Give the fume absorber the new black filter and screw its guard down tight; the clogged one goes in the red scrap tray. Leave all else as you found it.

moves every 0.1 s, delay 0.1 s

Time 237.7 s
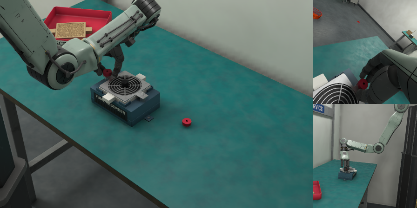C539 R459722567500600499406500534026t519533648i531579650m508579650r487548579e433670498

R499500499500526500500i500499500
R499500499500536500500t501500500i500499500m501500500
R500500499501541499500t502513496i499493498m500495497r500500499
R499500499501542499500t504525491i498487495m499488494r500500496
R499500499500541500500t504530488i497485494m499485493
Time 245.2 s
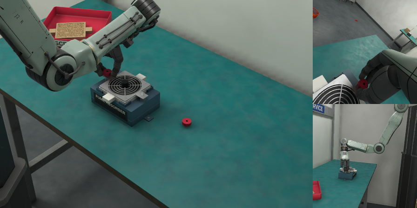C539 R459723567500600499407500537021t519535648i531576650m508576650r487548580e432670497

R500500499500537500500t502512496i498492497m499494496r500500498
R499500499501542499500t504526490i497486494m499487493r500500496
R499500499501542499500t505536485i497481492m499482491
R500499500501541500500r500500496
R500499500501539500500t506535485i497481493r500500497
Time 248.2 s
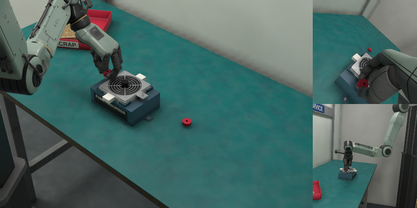C539 R459723567501600500586499449017t519538648i532574650m508574650r487551567e412674495

hold
R500499501500499500500i500501500
R500500501500497500500t500500499m500500499
R500500500500492500500t500497500i500503500m500503500
R500499500500485500500t500494500i500506500m500506500r500498504
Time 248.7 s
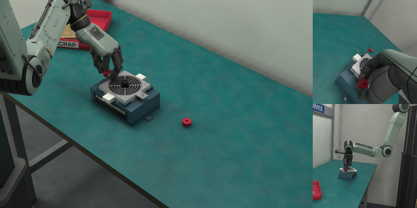C539 R459723567501600500588499452022t519536648i532576650m508576650r487551567e412674495

R500500500500474500500i499506500m500507500r500497507
R500501499500464500500t501497501i499503500r500497508
R499500498500460500500m500501500r500499507
R499500498500459500500m500499500r500500506
R500500498500462500500
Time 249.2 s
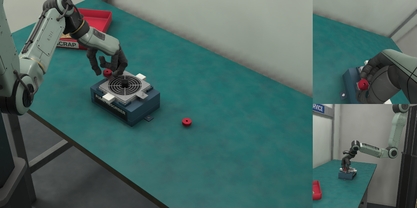C539 R458722567500600499600500509033t520530649i531582650m508583650r487548576e409677480

R501500499501466500500
R500500500501468500500r500500501
R500501499501470500500
R500501499501472500500
R501500499501472500500
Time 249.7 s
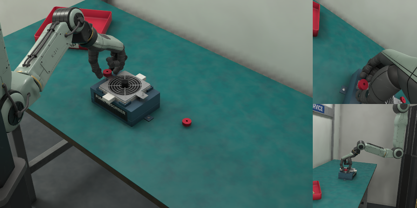C539 R458722567500600499579500562032t520530649i531582650m508582650r487548580e406678466

R501500499500473500500
R500500500500473500500
R500500500500473501500
R501501499500472501500
R501500500500471500500
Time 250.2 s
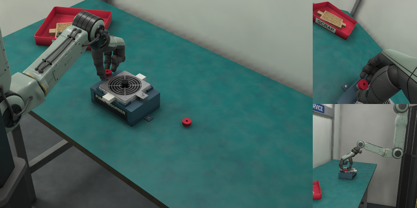C539 R459722567500600500532500595032t520530649i531582650m508582650r487548580e405678466

R501500500500470500500
R501500500499468500500
R501500500499466500500
R501500500500462501500
R500500500500459501500
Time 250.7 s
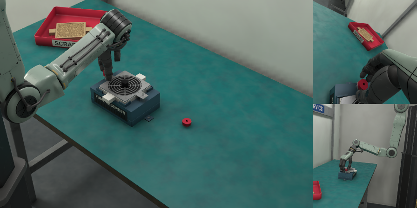C539 R459722567501600500471500596032t520530649i531582650m508582650r487548580e413677475

R501500500499458500500
R501500500499458500500
R500500501499458501500
R500500501498460501500
R500500500498474500500
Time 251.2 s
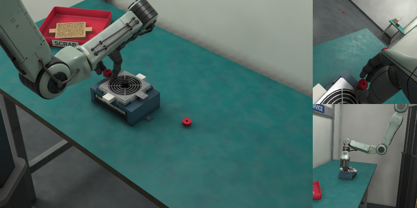C539 R459722567500600501412500547032t520530649i531582650m508582650r487548580e429672492

R500500500499491500500
hold
hold
hold
Rt500502500i500498500m500499500
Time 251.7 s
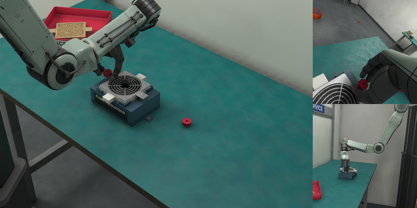C539 R459722567500600500406500533032t520530649i531582650m508582650r487548580e433670498

R500500500500501500500t500506500i500494500m500496500
R500500500500506500500t500509500i500491500m500492500
R499500499500514500500t500505500i500494500m500490500
R499500499500527500500i500499500m500495500
R500500499500537500500t500503499i499497499m501500500
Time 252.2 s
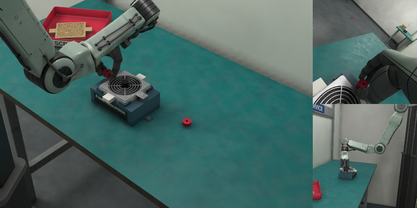C539 R459722567500600500412500547021t519535649i531575651m508575650r487548580e431671496

R500500499500541499500t502517495i498491497m500495497r500500498
R499500499500542499500t504530489i497484495m499487494r500500496
R499500500501541500500t506539483i497479492m499482491
R499500500501540500500t506538484r500500496
R499499500501537499500r500500497
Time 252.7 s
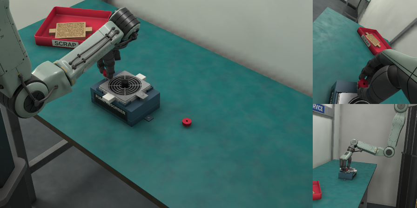C539 R459723567499600499462501593017t518538648i531574650m508574649r487548576e417677479

R499499500501534499500t507537484r500500497
R499499500500528499500i496481493r500501497
R499499500500515499500
R500499501t508537484r500501497
hold
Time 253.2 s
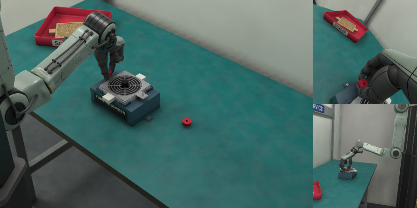C539 R459723567500600499516501599016t517538648i532573650m509575649r487549571e407678469

Rt508536485r500501497
R500499501500502500500
R499499501500508500500
R499499500500514500500t508535485i496482493m498484492r500502499
R499499500500521500500
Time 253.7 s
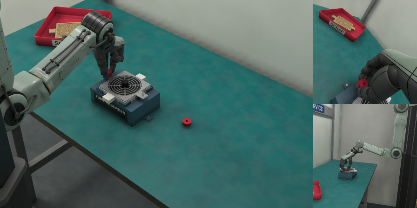C539 R459723567500600499523501597017t518538648i532573650m509574649r487550568e407678468

R499499501500525499500
R499499501500527499500t508536485i496481493m500484493
R500499501501527499500
R500499501501528500500t508537484i496480492m500483492
R500499501500529500500
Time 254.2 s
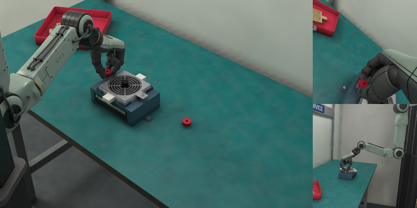C539 R459723567500600500566500576017t519538648i531574650m508574649r487552568e405678465

R499499501499529499500
R499499501499531499500t508536485i497480493
R500499501500531500500
R500499501500520500500
hold
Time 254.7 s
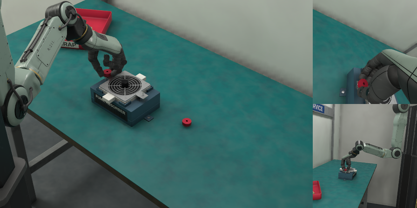C539 R458723567500600500595500530017t519538648i531574650m508574649r487552568e407678471

Rt508535486i496481493m499484493
hold
R500499501500501500500t507534486i497481493m499485493
R500499501500506500500
R500499501500512500500
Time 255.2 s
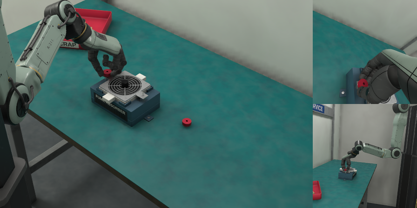C539 R459723567500600500596500527017t520538649i531574650m508574649r487552568e408678472

R500499501499521500500t507533486
R500499502499528500500t507533487i496482493
R500499502500531500500
R500499502500531500500
R500499501499532500500
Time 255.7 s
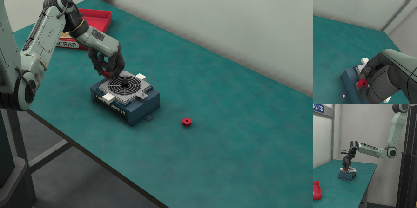C539 R458723567500600501598500481017t519538648i532574650m508574649r487552568e410677483

R500499501499530500500
R500499501499519500500
hold
Rt511534486m499483492
hold
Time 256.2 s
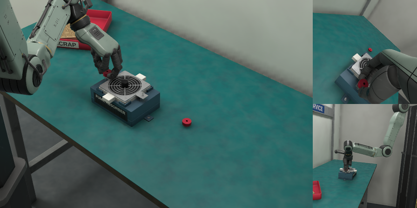C539 R458723567501600500586499449016t517539648i532573650m508575649r487552568e412674495

hold
hold
R500498500
Rt512534486i496482493m499482492
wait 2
R500498500t506518495i498491497m499491496
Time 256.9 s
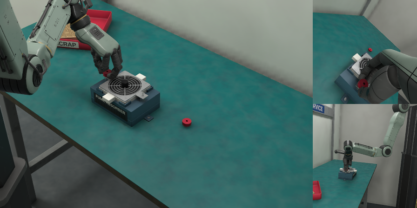C539 R458723567501600499586499449016t517539648i532573650m508575649r487552568e412674496

Rt499500500i500499500m499500500
R500498500500500500500i500501500
Rt500500499m500501500
Rt501500499i500501499
R500499499500498500500t501500500i500501500m501501500
R500499499500492500500t501496500i500505500m500504499r500500501
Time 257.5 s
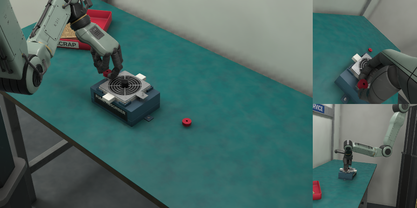C539 R459722567501600500586499450021t516536648i532575650m508577650r487552568e412674496

R499500499500485500500t502493500i499507500m500507499r500498505
R499500499500475501500t503494500i499505500m500505500r500499506
R500500499500465501500t502497501m500502501r500499506
R500500499500461500500m500498501r500499506
R500500499501461500500t500501500m500498500r500498505
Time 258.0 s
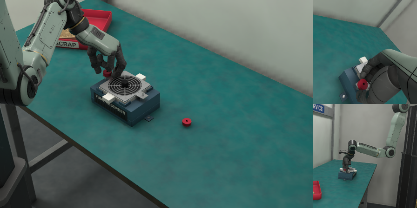C539 R458722567500600499597500478034t519530648i531582650m508583650r487551573e410677485

R500500499501463500500r500498505
R500500499501465500500
R500501500501467500500
R500501500501470500500
R500500499501471500500
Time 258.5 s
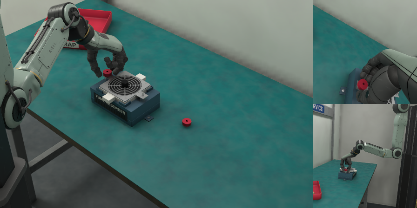C539 R458722567500600499586501552032t519530649i531582650m508581650r487548580e406678468

R501499499501472500500
R501500499501473500500
R500501500500473500500
R500500500500473500500
R501500500500472500500
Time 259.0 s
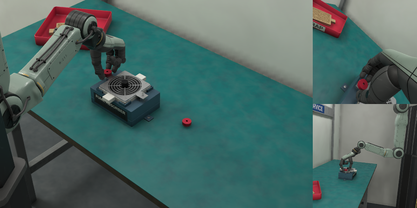C539 R458722567500600499547500588032t519530649i531582650m508581650r487548580e405678465

R501500500500472500500
R501500500500471501500
R501501500500469501500
R501500500500476500500
R500499500500489500500
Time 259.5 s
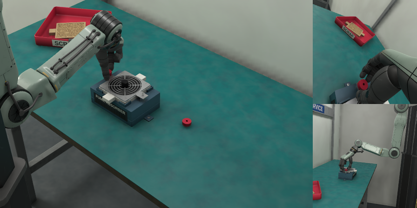C539 R459722567500600500494500600032t519530649i531582650m508581650r487548580e410678472

hold
hold
R500500500499500500500
hold
R501500500500500500500
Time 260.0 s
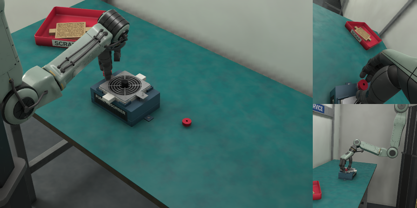C539 R459722567500600500484500599032t519530649i531582650m508581650r487548580e412678474

hold
hold
hold
hold
R500501500
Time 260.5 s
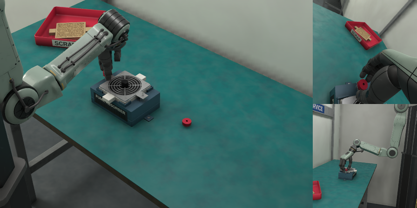C539 R459722567500600500484500599032t519530649i531582650m508581650r487548580e412678474

hold
R500501500
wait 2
Rt500501500i500498500m500498500
R500500500500501500500t500505500i500494500m500495500
R500499500500507500500t500508500i500491500m500491500
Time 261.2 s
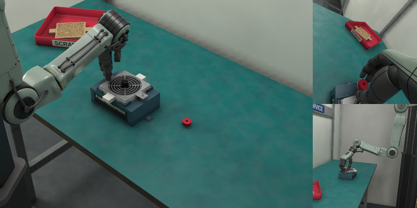C539 R459722567500600500484500599032t519530649i531582650m508581650r487548580e412678474

R500499500500514500500t500511500i500494500m500495500
R499500500500522500500t500504500m500498500
R499501499500528500500t501506498i499496498m500496498r500500499
R499500500500530500500t504519493i498489496m499488495r500500497
R499500500500528499500t507532487i497483494m499481492r500500496
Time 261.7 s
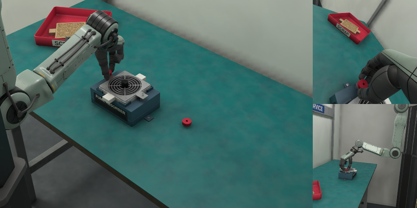C539 R459722567500600499515501599020t517536649i531575650m509577651r487548580e407678469

R500500500501520499500t509536485i496482493m498479490
Ri496482493m498479490r500500496
Rt511535485i496483494
Rt512535485r500500497
Rt511532488i497484495m500481492r500500497
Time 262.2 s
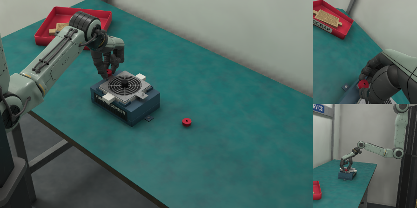C539 R458722567500600500543500590016t514539648i531572649m507575650r487548574e404678465

Rt505515496i499493498m501491497r500500499
R502499500499500500500t499500500i500500499m501500500r500500502
Rt500499500i499501500m500501500
hold
R501500499t501500499i499501499m499501499
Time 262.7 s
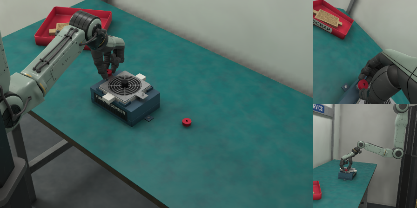C539 R458722567500600500543500590020t513536648i532574650m508577651r487548574e405678465

Rt501500499i500501499m499502499
Rt501495500i500506500m500505500r500500501
Rt504491500i500509500m501507500r500500503
R500498500t504493501i499509500m501505500r500500504
R500494500i500504500
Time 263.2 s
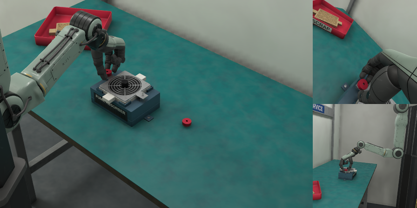C539 R459722567500600500543500590033t516530648i531582650m507583650r487548576e405678465

R500490500t502500501r500500502
R501486499m501500500r500500502
R503484498i500499500
R505484497
R504489498
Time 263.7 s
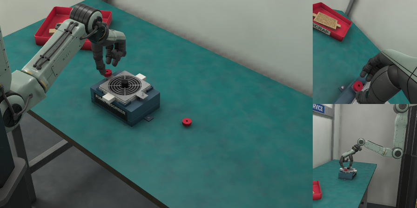C539 R460715566500600500543500590036t519528649i531584650m508584650r487548580e405678466

hold
hold
R504494498500499500500t500499500i500501500m500501500
R509489495500498500500t500496500i500504500m500504500
R520490488500494500500t500494500i500506500m500506500
